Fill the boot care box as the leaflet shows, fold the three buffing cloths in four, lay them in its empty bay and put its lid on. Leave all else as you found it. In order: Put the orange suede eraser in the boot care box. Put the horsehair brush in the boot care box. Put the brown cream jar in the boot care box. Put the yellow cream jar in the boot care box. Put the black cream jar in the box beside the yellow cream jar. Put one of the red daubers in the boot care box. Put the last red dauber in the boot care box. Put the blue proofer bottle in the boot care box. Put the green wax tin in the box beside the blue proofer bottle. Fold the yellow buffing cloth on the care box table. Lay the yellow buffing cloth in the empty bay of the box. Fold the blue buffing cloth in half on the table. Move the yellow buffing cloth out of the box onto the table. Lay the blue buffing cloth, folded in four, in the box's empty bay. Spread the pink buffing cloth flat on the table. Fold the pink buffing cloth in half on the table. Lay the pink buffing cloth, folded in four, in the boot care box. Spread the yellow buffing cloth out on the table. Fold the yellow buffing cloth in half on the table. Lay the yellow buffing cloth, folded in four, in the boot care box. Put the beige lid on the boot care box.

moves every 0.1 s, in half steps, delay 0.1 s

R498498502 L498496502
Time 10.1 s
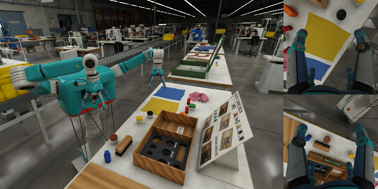C526 R440590419500600500573500569126t500427623i572500623m500572623r428500623e371550407 L527596497500600500427500431126t500573623i573500623m500427623r427500623e517555569

R498492502e503508494 L498492502
R498480502e508512489 L498480502e508504499
R498466502e512506488 L498466502e510500497
R498454502e512498489 L500454502e509488495
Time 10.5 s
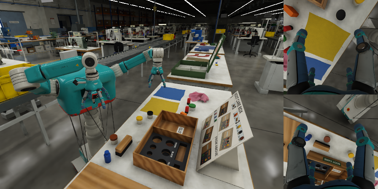C526 R440586419500600500573500569126t500427623i572500623m500572623r428500623e372551405 L526592497500600500427500431126t500573623i573500623m500427623r427500623e518555568

R498444502e513490494 L498444502e505478493
R498446502e512484498 L498446502e505474495
R500452502e510480499 L500452502e503472496
R500456500e506478499 L500456502e503472496
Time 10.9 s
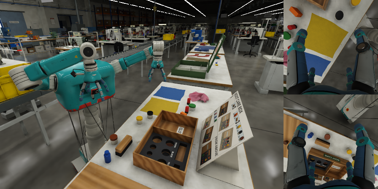C526 R440575420500600500573500569126t500427623i572500623m500572623r428500623e375548405 L527581498500600500427499431126t500573623i573500623m500427623r427500623e519549567

R498456500e506476499 L498456502e503472496
R498454502e508476499 L498454500e503470496
R500454502e508476499 L500454500e503470496
R500454500e510478499 L500454502e503470496
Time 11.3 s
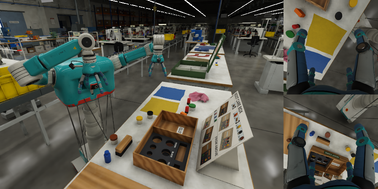C526 R440566420500600500573500569126t500427623i572500623m500572623r428500623e377542405 L527572497499600500427500431126t500573623i573500623m500427623r427500623e520543566

R500460500e508480499 L498460502e503474496
R498472502e502480498 L498472500e504482499
Le505496497
hold
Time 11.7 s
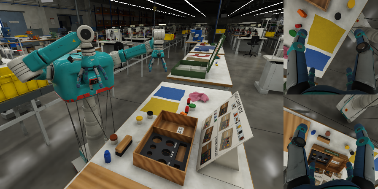C526 R440560420500600500573500569126t500427623i572500623m500572623r428500623e377538404 L527566497500600500427500431126t500573623i573500623m500427623r427500623e520539565

hold
hold
hold
hold
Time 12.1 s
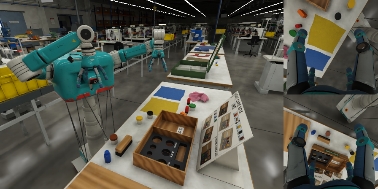C526 R440560419499600500573501569126t500427623i572500623m500572623r428500623e377538404 L527566497499600500427500431126t500573623i573500623m500427623r427500623e520539565

B502500495
B505500486
R500498500 B508500474
R498498500 B512499463
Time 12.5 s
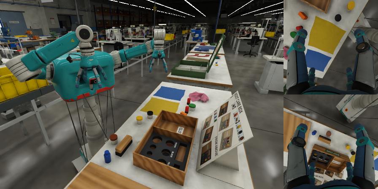C526 R438560417499600500575501566126t500427623i572500623m500572623r428500623e375538404 L527566491499600500425499434126t500573623i573500623m500427623r427500623e523539559

B515497454
L501498496 B518496448
R499498496 B521494444
B524492443
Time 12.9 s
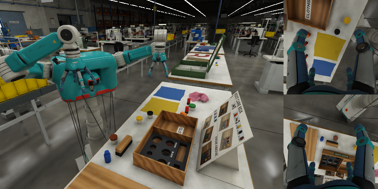C526 R422560404499600500586501551126t500427623i572500623m500572623r428500623e358538403 L524566461499600500414499449126t500573623i573500623m500427623r427500623e533539528

L498498498 B526490446
B527488446
R500498502500502500500 B528485445
B528483445
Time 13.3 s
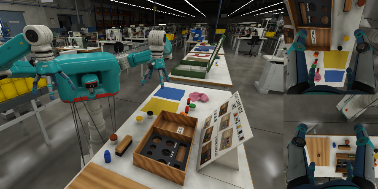C526 R405560393500600500595500532126t500427623i572500623m500572623r428500623e343538405 L515566428499600500405499468126t500573623i573500623m500427623r427500623e538539497

B528481446
B528479448
B526476453
B523474458
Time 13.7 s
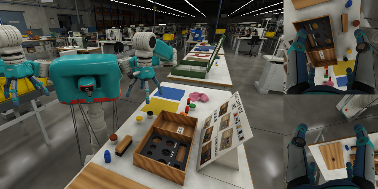C526 R380560382500600500600500507126t500427623i572500623m500572623r428500623e322538410 L496566388499600500400500492126t500573623i573500623m500427623r427500623e534539445

B520472466
B517470475
B514468483
R502496502 L501496504 B510467493
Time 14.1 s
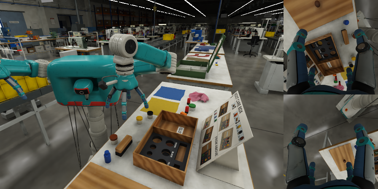C526 R365560378500600500600500492126t500427623i572500623m500572623r428500623e312538415 L481566367500600501400500507126t500573623i573500623m500427623r427500623e527539418

R502496502500498500500 B506465503
hold
L503496506 B500464524
L505496507 B503465523
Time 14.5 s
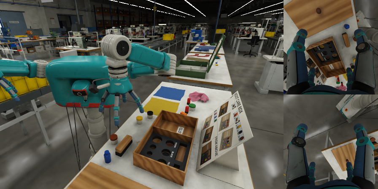C526 R366560376500600500600500493126t500427623i572500623m500572623r428500623e312538412 L482566365500600500400500507126t500573623i573500623m500427623r427500623e527539416

B508466532
R497502494 B513467554
L504500501 B517468574
R507494505 L509496505 B520471586
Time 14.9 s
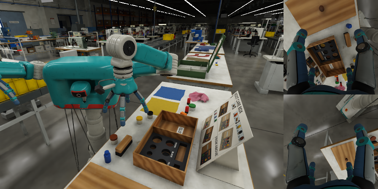C526 R370561368500600500600500498126t500427623i572500623m500572623r428500623e314538405 L486566363500600500400500502126t500573623i573500623m500427623r427500623e528539415

R502496502 B523474593
B526477599
R503500496 L502500498500498500500 B528480605
R504498501 B529483606
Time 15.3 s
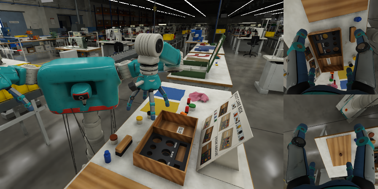C526 R392560352500600500598500517126t500427623i572500623m500572623r428500623e329538378 L507566371500600500402500482126t500573623i573500623m500427623r427500623e538539428

B529487603
L498498502 B529491600
B528494596
B525496588
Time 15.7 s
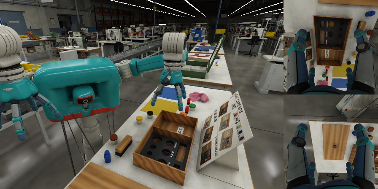C526 R424560338500600500591500541126t500427623i572500623m500572623r428500623e360538345 L531566385500600500409500458126t500573623i573500623m500427623r427500623e547539451

B522499576
L498496502 B519502558
B514504540
R498498500 L500498498500502500500 B509506523
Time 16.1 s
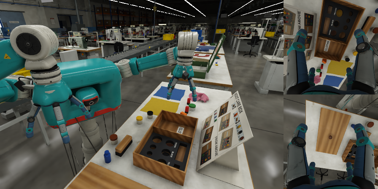C526 R446560335499600500583500556126t500427623i572500623m500572623r428500623e382538330 L543566399499600500418499443126t500573623i573500623m500427623r427500623e548539467

L498496500
R491494505 L494494501
hold
hold
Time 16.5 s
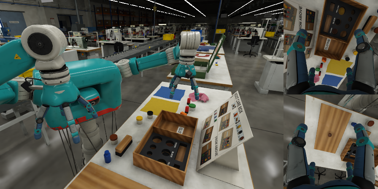C526 R448560335500600500582500558126t500427623i572500623m500572623r428500623e384538329 L544566400500600500418499442126t500573623i573500623m500427623r427500623e548539468

hold
hold
hold
hold
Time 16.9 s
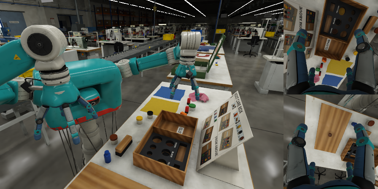C526 R448560334499600500582500558126t500427623i572500623m500572623r428500623e384538328 L545566399500600500418499442126t500573623i573500623m500427623r427500623e548539467

hold
hold
L501500510t500494500i494500500m500506500r506500500 B500500501
L505508519t500488500i488500500m500512500r512500500e503496523
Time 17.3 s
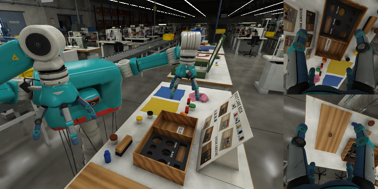C526 R448560334500600500582500557126t500427623i572500623m500572623r428500623e383538328 L544566399500600500418500443126t500573623i573500623m500427623r427500623e548539466

L512518528t500488500i488500500m500512500r512500500e503490539
L514522542t500491500i489500500m500511500r511500500e503490553
R497496506 L518528561t500494500i489500500m500511500r511500500e503496567
L525536568500498500500t500495500i489500500m500511500r511500500e502502575
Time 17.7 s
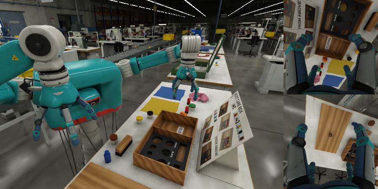C526 R448560334500600500582500557126t500427623i572500623m500572623r428500623e383538328 L548572408500600500418500443101t500558624i557500624m500443624r443500624e549538478

L530542573t500495500i489500500m500511500r511500500
L528542575t500494500i489500500m500511500r511500500
L528542579t500493500i489500500m500511500r511500500
L529544579t500492500i489500500m500511500r511500500
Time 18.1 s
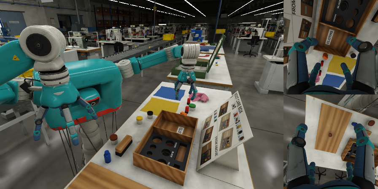C526 R448560334499600500582500557126t500427623i572500623m500572623r428500623e383538329 L555582424500600500419499442081t500551624i544500624m500456624r456500624e548540496

L530544577500498500500t500491500i495500500m500505500r505500500
L528544577t500491500i495500500m500505500r505500500
L528544579t500490500
L529544579t500494499i487500497m500513497r513500497
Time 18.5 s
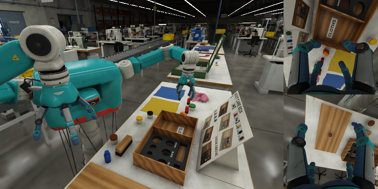C526 R448560334499600500582500557126t500427623i572500623m500572623r428500623e383538329 L561592440499600500419499441064t500540624i537500624m500463624r463500624e543540511

L529544579i499500500m500501500r501500500
L528544577500498498500t500498500i501500500m500499500r499500500
L528546575
R498496502 L528550573
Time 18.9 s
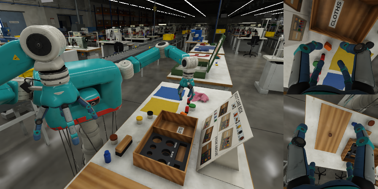C526 R448560334500600500582500557126t500427623i572500623m500572623r428500623e384538328 L568602457500600500420500440057t500536623i535500623m500465623r465500623e536538522

L525558566
L521566555
L513574536
L506574517
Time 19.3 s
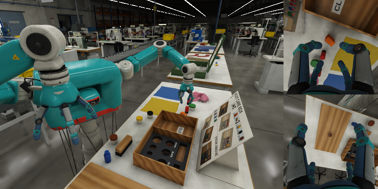C526 R448560334500600500582500557126t500427623i572500623m500572623r428500623e384538328 L573617469500600499420500440058t500536623i535500623m500465623r465500623e534538525

L501564506
L500552502
L500536500
L498522500
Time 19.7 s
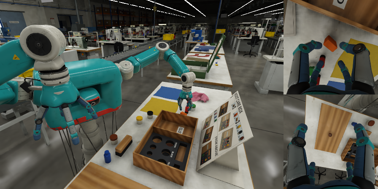C526 R448560334500600500582500558126t500427623i572500623m500572623r428500623e384538328 L573629469500600500420500440058t500536623i535500623m500465623r465500623e537541523

L498510502
hold
hold
L500496500
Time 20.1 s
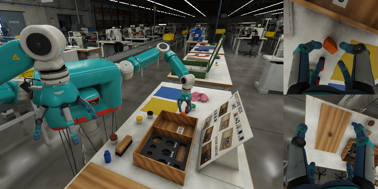C526 R448560334500600500582500558126t500427623i572500623m500572623r428500623e384538328 L573631469500600500420500440058t500536623i535500623m500465623r465500623e537542522

Lt500498500i498500500m500502500r502500500
L500498500500496500500t500499500i499500500m500501500r501500500
L500498500500492500500
L500498502502488498500
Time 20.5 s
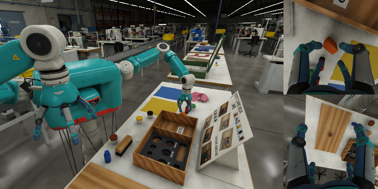C526 R448560334500600500582500558126t500427623i572500623m500572623r428500623e384538328 L573631469500600500422500438056t500534623i534500623m500466623r466500623e538542522

L498500502503482496500
L498502500501476496500
L500502500501472494500
L500502502501470494500
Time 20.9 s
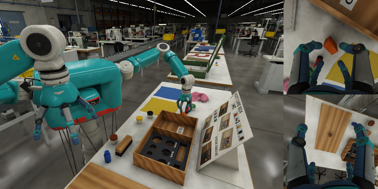C526 R448560334500600500582500558126t500427623i572500623m500572623r428500623e384538328 L573632469503600501431502427056t500534623i534500623m500466623r466500623e538542522

L498502502501468494500
L498502500501466494500
L500502500503466494500
L500502500503466494500
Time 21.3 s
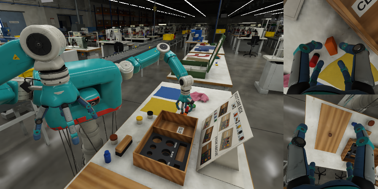C526 R448560334500600500582500558126t500427623i572500623m500572623r428500623e384538328 L573633469506600503451506413056t500534623i534500623m500466623r466500623e538542522

L500502502501466494500
L500502502501468494500
L498500500501472494500
L498500500501476494500
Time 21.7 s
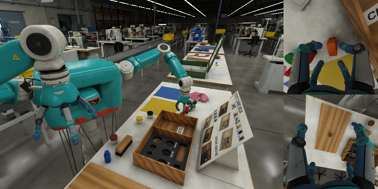C526 R448560334500600500582500558126t500427623i572500623m500572623r428500623e384538328 L573634469510599507477509403056t500534623i534500623m500466623r466500623e539543521

L500502500501482496500
L500508502500490498500
L500516502500494500500
L498522502
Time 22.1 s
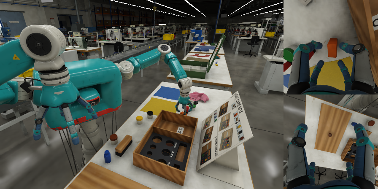C526 R448560334500600500582500558126t500427623i572500623m500572623r428500623e384538328 L573636469511599508486510401056t500534623i534500623m500466623r466500623e540544520

L498524502
L500522502
L500516500
L500508502
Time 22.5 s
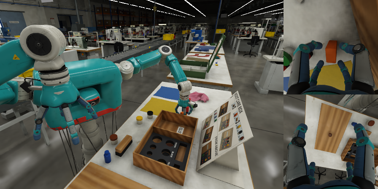C526 R448560334500600500582500558126t500427623i572500623m500572623r428500623e384538328 L573641469511599508487510401056t500534623i534500623m500466623r466500623e541546519

hold
hold
hold
L498498500
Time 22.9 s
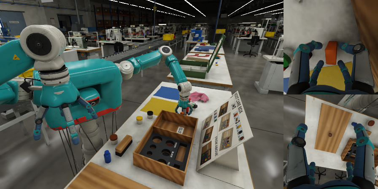C526 R448560334500600500582500558126t500427623i572500623m500572623r428500623e384538328 L573642469510599508487510401056t500534623i534500623m500466623r466500623e541547519

Lt500496500i496500500m500504500r504500500
Lt500496499i495500499m500505499r505500499
L498498500t500497500i497500500m500503500r503500500
Lt500495500i495500500m500505500r505500500
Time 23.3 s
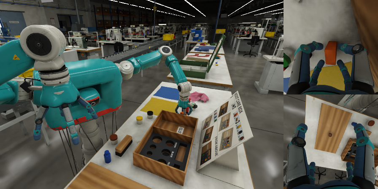C526 R448560334500600500582500558126t500427623i572500623m500572623r428500623e384538328 L573642469511599508487510401049t500531623i531500623m500469623r469500623e541547519

hold
Lt500495500i496500500m500504500r504500500
Lt500495500i495500500m500505500r505500500
Lt500495500
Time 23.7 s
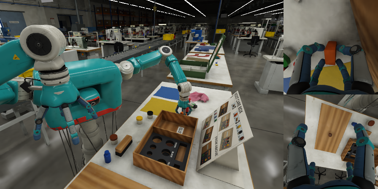C526 R448560334499600500582500558126t500427623i572500623m500572623r428500623e384538328 L573642469510599508487510401039t500526623i527500623m500473623r473500623e541547519

Lt500495500i495500500m500505500r505500500
Lt500499500i499500500m500501500r501500500
Lt500494497i492500497m500508497r508500497
Lt500489495i484500493m500515493r515500493
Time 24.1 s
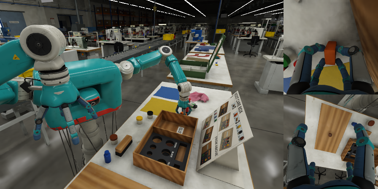C526 R448560334500600500582500558126t500427623i572500623m500572623r428500623e384538328 L573642469511599508487510401035t500524624i525500623m500475623r475500623e541547519

Lt500485493i479500490m500520490r520500490
Lt500487494m500518492r518500492
Li482500492
hold
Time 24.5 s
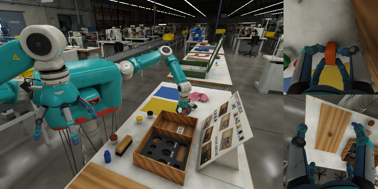C526 R448560334499600500582500558126t500427623i572500623m500572623r428500623e384538328 L573642469510599508487510401031t500522622i523500622m500478622r477500622e541547519

Lr518500492
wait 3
L498496500
L498494500
hold
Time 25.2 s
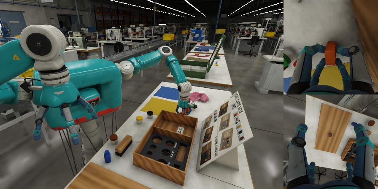C526 R448560334499600500582500558126t500427623i572500623m500572623r428500623e384538328 L573642469510599508487510401031t500522622i523500622m500478622r477500622e541547519

hold
hold
L500488502
L498476502
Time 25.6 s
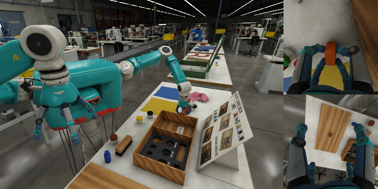C526 R448560334499600500582500558126t500427623i572500623m500572623r428500623e384538328 L573641469510599508486510401031t500522622i523500622m500478622r477500622e541546519

L498462502
L498448502
L500432500
L498420498
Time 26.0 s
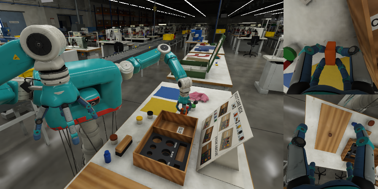C526 R448560334499600500582500558126t500427623i572500623m500572623r428500623e384538328 L573632469511599508486510401031t500522622i523500622m500478622r477500622e539543521

L497412495
L494410487500502500500
L485428462500512500500
L476452438502522500500
